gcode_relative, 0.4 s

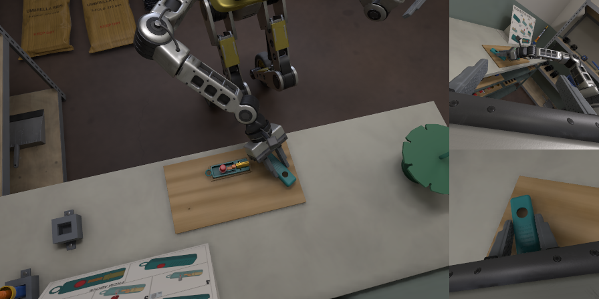R 627 -217 34, 70 24 -67, 33 -94 0, 35. L 376 174 291, 43 -89 -13, -81 -45 39, 110. Camera 788 -470 869, -31 14 -94, 38 92 2

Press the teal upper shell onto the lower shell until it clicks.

T1 G91 G1 X-8.6 Y-14.9 Z10.1 A0.0 B0.0 C-14.7 S24.6
